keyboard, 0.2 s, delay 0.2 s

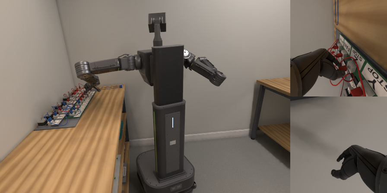R 456 388 1686, 33 68 66, -83 -12 54, 17, tips 13 19 104, 13 60 105, 5 36 62, -8 34 55, -18 33 50. L -556 467 1417, -76 65 -4, 9 4 -100, 4, tips 13 -27 105, 13 -50 106, 5 -37 57, -8 -35 50, -18 -34 46. Base. Camera 526, -2 36 93, 100 6 0

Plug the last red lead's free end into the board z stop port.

R> x1 L> f1 e1 x4
